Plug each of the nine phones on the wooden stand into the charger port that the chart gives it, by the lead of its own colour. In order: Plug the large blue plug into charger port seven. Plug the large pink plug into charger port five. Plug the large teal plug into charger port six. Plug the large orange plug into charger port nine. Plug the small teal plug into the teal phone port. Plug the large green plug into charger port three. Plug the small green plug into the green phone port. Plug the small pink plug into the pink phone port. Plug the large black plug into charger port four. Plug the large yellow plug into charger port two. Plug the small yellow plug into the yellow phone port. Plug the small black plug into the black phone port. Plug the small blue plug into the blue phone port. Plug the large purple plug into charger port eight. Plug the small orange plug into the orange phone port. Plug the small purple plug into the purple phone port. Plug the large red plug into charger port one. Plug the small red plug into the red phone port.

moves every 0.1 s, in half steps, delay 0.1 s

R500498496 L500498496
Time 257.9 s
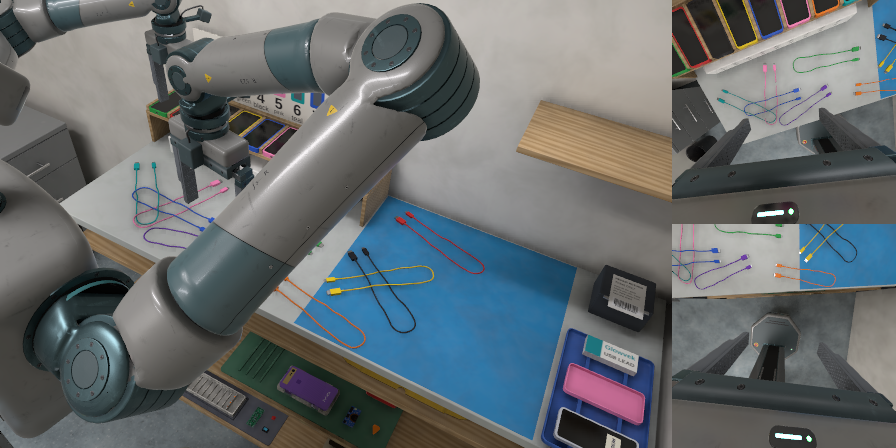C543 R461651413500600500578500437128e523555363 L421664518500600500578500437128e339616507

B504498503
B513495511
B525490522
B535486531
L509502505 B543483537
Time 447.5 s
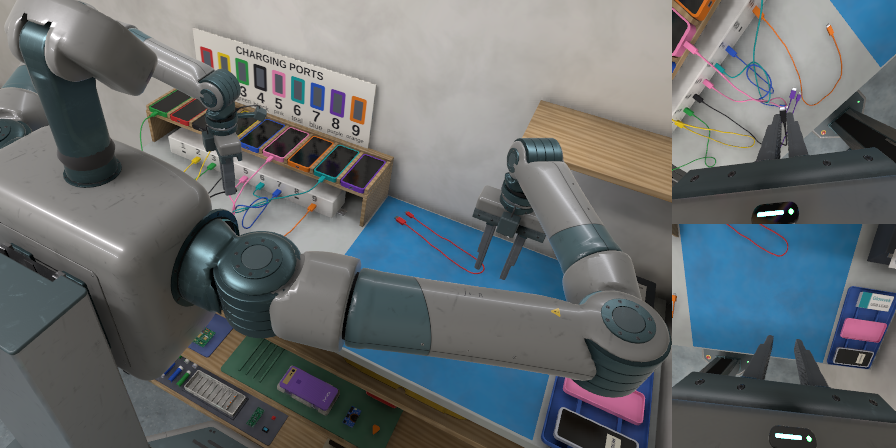C543 R590687424500600500589499454040e591624339 L446703495500600500542500409011e369620520

L375498554500468500500e362502466
L376498556500470500500e363500459
L375498559500468500500e373502452
L377498571501462502500e378506449
L379500584501454502500e391508447
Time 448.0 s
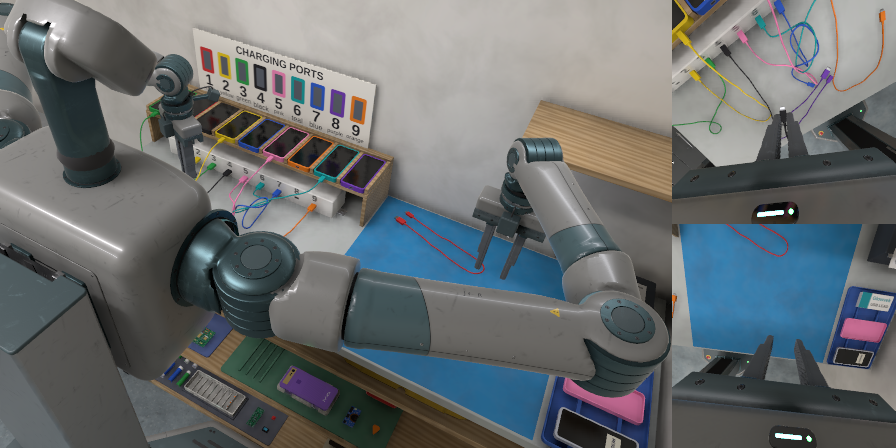C543 R590687424500600500589499454040e591624339 L420703508501600500563499422011e338621512

L382500598501452502500
L389502608501452502500
L419502622501460502500
L453504631501468502500
L497508632501480502500e547498529
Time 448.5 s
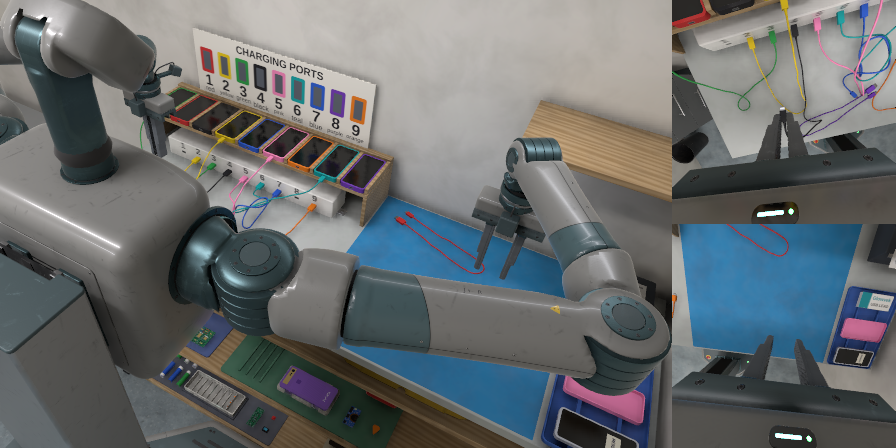C543 R590686424501600500589499454040e591623339 L398704530500600499585499447011e318623502

L529510629503490501500
L552510624
L562510619
L560520606
L552532590e598518541
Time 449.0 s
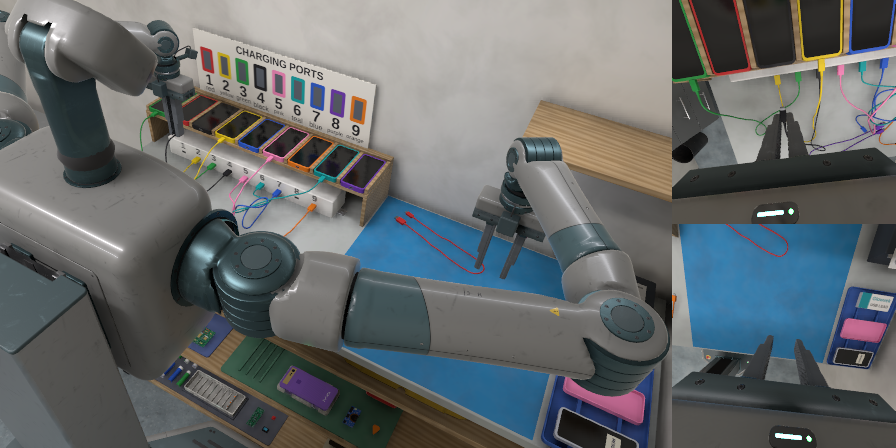C543 R590687424501600500589499454040e591624339 L404707558500600498588499453011e333624510

L537542562e574522529
L524544537e553520520
L513532516
L507518505
hold
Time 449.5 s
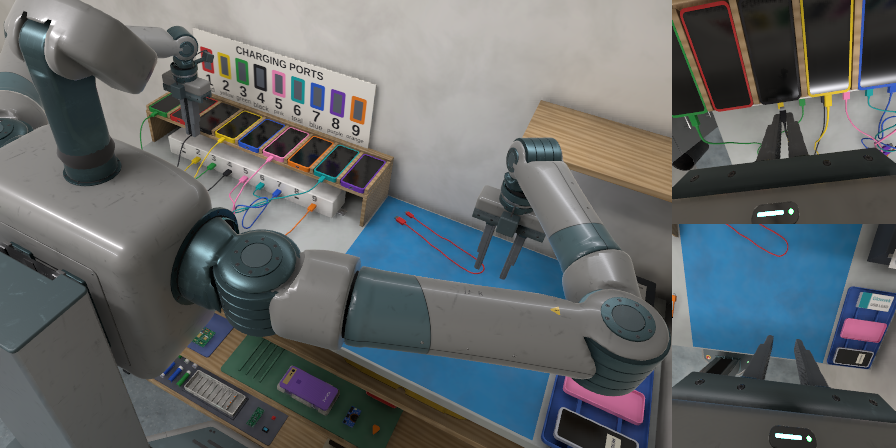C543 R590687424501600500589499454040e591624338 L411715569500600499588500453011e347627516

hold
hold
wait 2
L498498501
L499498503500498500500
L500498504
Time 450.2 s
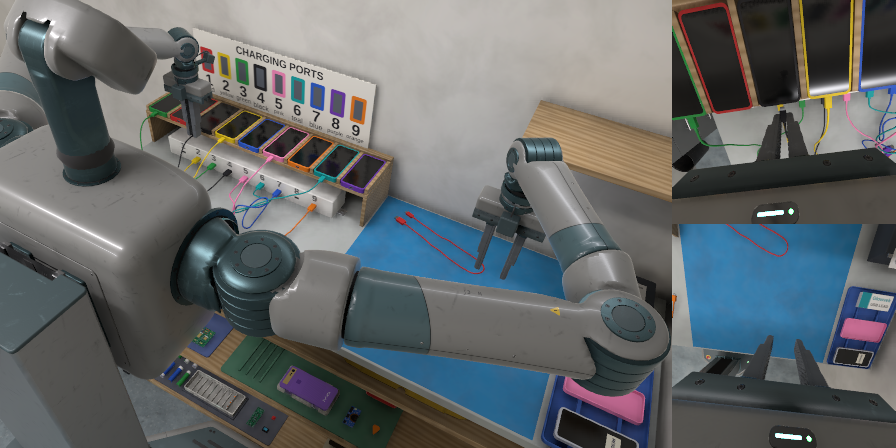C543 R590687424501600500589499454040e591624338 L411715569500600500588500453011e347628516

L501498506
L502498508
L502498508
L505498509
L505498509
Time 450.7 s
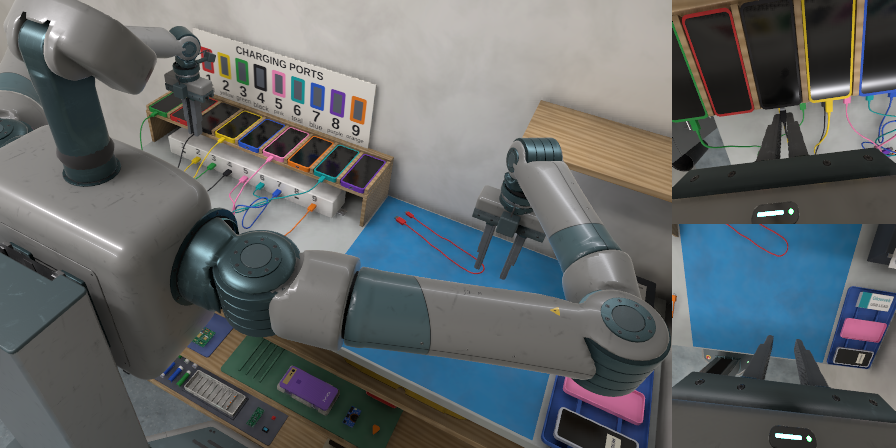C543 R590687424501600500589499454040e591624338 L412715571500600499589500454011e349628516

L507498512
L507498517
L508498519
L508500519
L508500516
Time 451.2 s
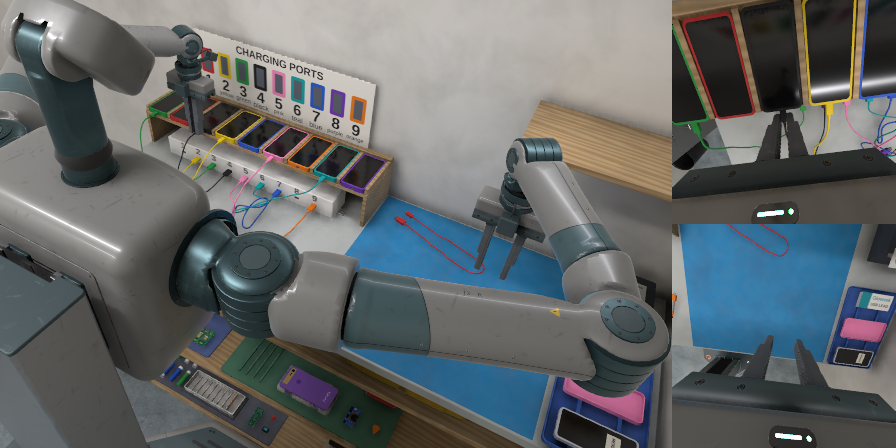C543 R590687424501600500589499454040e591624339 L412715572499600498589500453011e352629517

hold
hold
hold
L503500505
L500500500505500497512
hold
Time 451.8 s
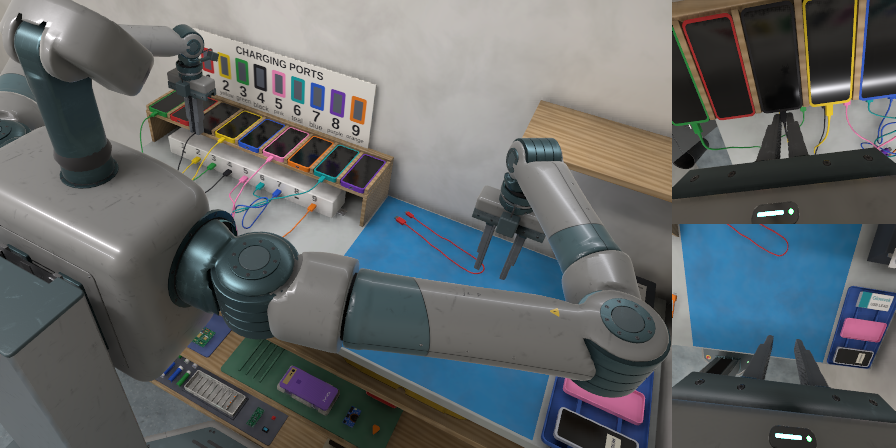C543 R590687424501600500589499454040e591624339 L412715572499600498589500454011e352629517

hold
hold
hold
hold
hold
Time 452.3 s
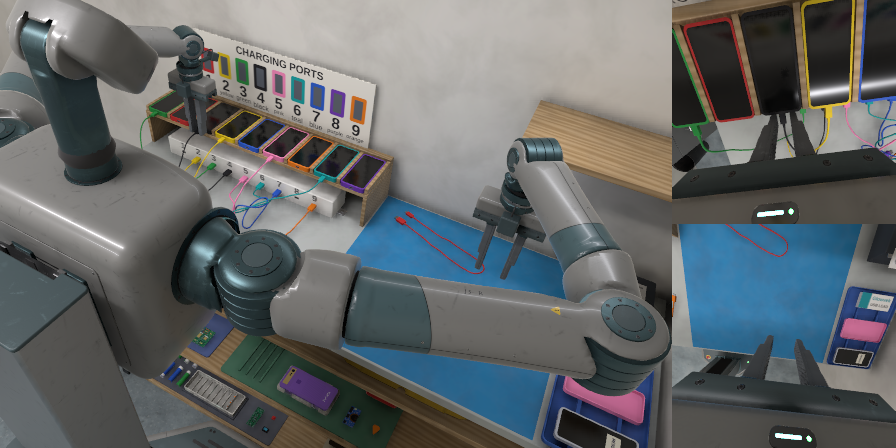C543 R590687424500600500589499453040e591624338 L413715573500600500589500453023e351629517

hold
hold
hold
hold
L493474490
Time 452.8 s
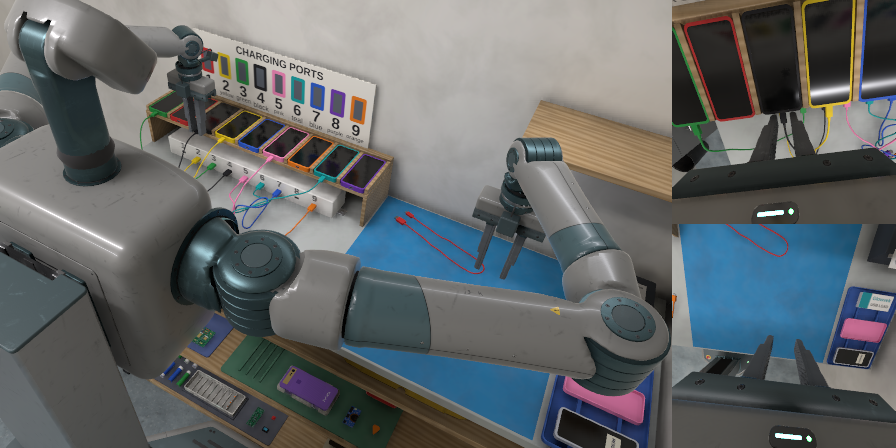C543 R590687424500600500589499454040e591624338 L413715573500600500589500454023e351629517

L489450479500502500500
L477432444500510500500
L472432408500522500503e424462472
L491452385499552498500e435472475
L518474380499582498500e466484486
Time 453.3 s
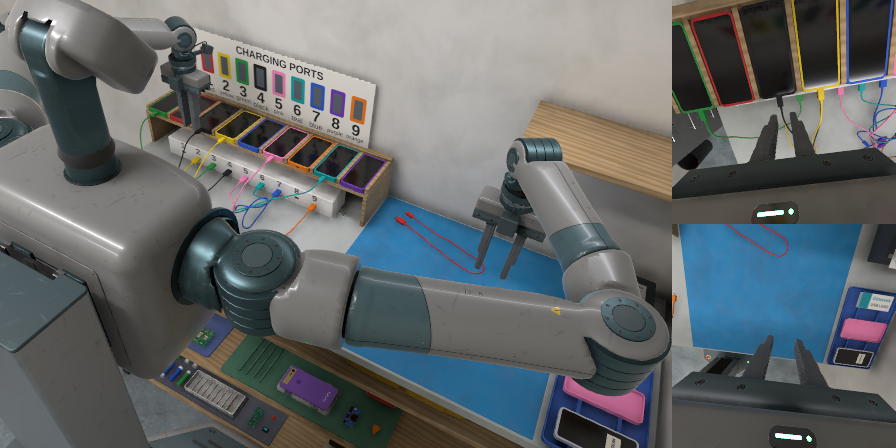C543 R590687424500600500589499454040e591624338 L410705563500600501584501446026e339622513

L542492386498602501500e494492497
L554498392498610501505
L558502395498614501500
L559500392498614501500
L556502392498614501500e537498514
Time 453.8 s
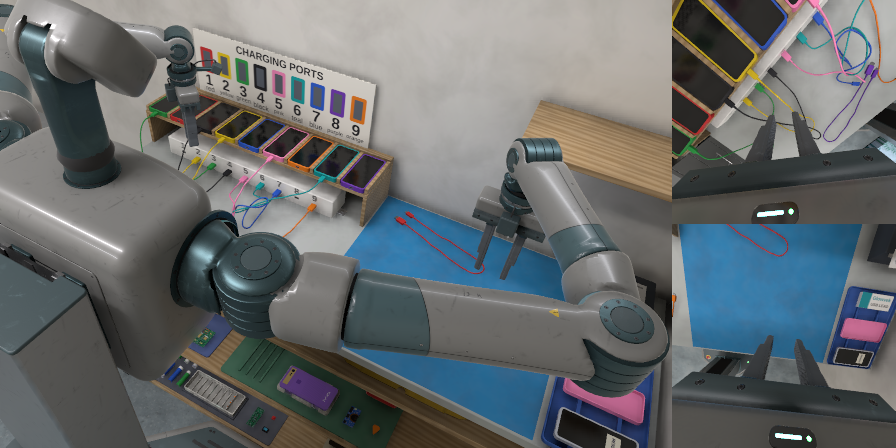C543 R590687424500600500589499454040e591625339 L418703541500600501532501405031e338621512

L557500393497612499504e540496515
L556500396497612499500e550496517
L556502396497612499500e557500518
L556502396498612501500e562502519
L556504396499612498505e570498517
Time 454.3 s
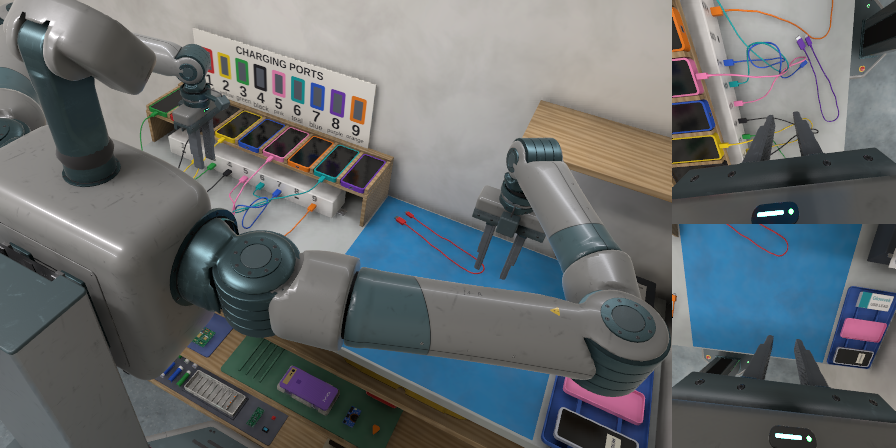C543 R590687424500600500589499454040e591624339 L431703518500600500450500414035e347621515

L556512396499610498500e573508518
L551528403499604498500e576514516
L538560426497578499500
L523594454499548498500
L508614477499524498500
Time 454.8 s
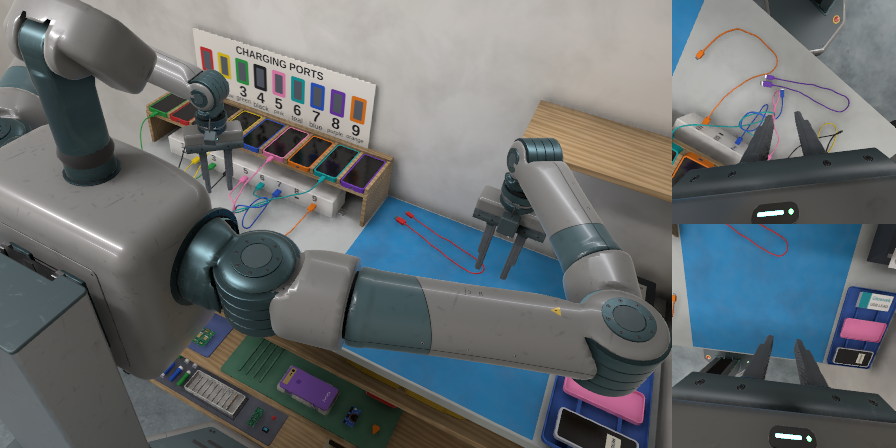C543 R590687424500600500589499454040e591624339 L442708498500600500403500474040e362623519

L502616490
L498598496500502500500
L496576497
L497546499
L499522498
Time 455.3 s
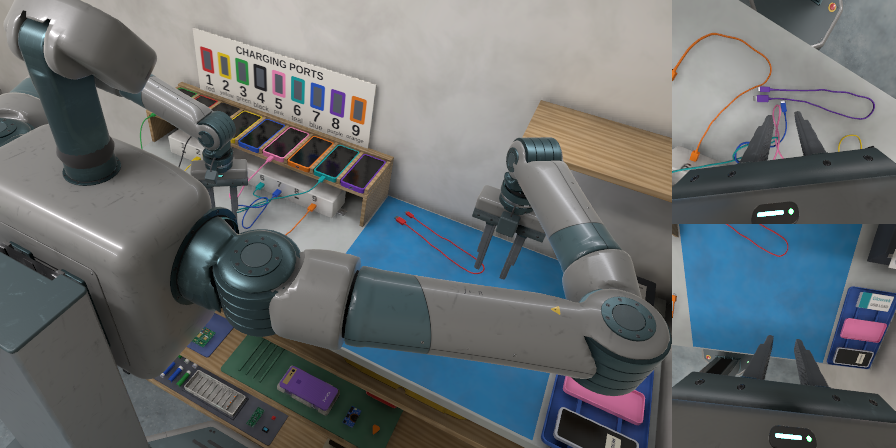C543 R590687424501600500589499454040e591624339 L444731495499600499401499485040e367637520

hold
L497502499
hold
hold
L497498499
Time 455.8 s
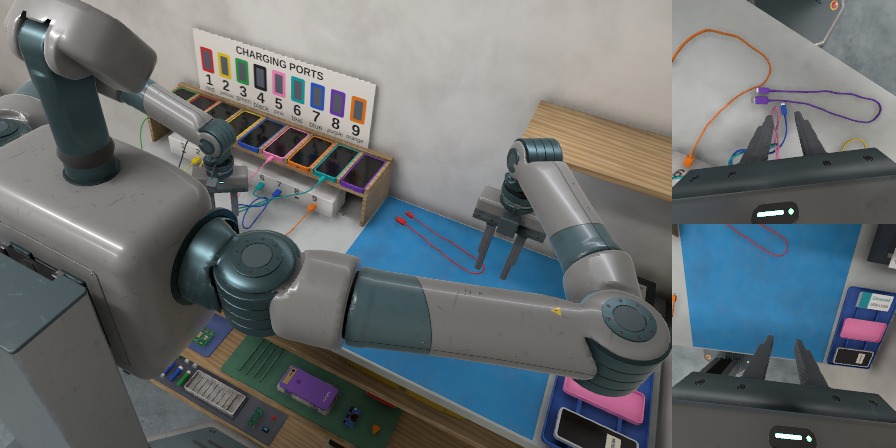C543 R590687424500600500589499454040e591624339 L444734495500600500401500484040e367639519

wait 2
L490486498500498500491
L483478498500498500479
L476492497
L475520495
L484546495e496524497
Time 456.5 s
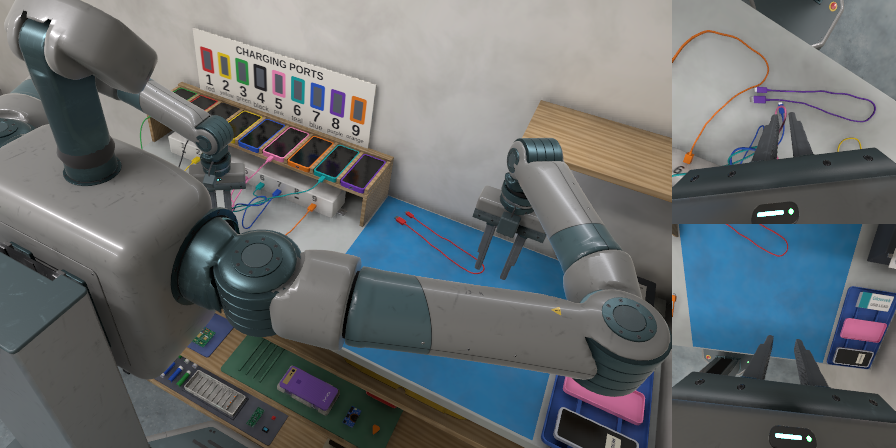C543 R590687424500600500589499454040e591624339 L442732495500600500401500484019e365638519

L499556498e511530499
L514544501e523522501
L522528502
L517520502
L506524499
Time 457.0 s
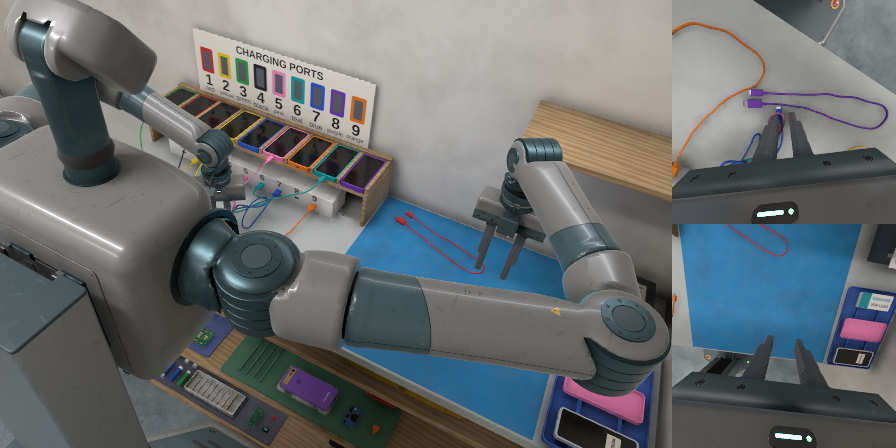C543 R590687424500600500589499454040e591624339 L442741495499600500401499483019e367643519

hold
L497510499
hold
L497504499500500500492
hold
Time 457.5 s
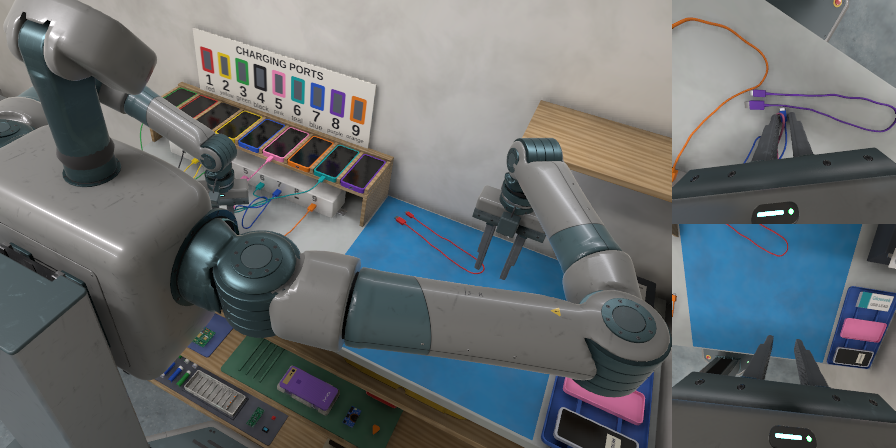C543 R590687424501600500589499454040e591624339 L444744495500600500401500484019e368645519

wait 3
L498502501
L498506501
L498508501
hold
L497508499
L497508499502498499494
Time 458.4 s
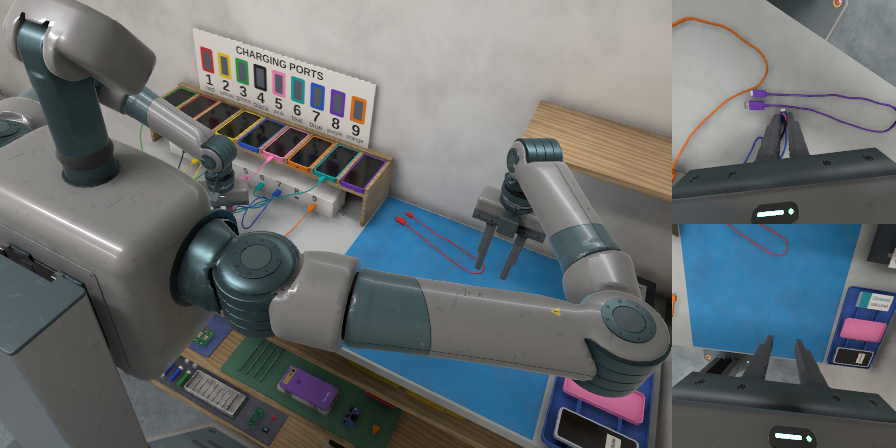C543 R590687424500600500589499454040e591624339 L444745495499600499401499484012e369645519

L497508499502498499494
L497508499500500500494
L496508500500500500500
hold
hold
L496484500
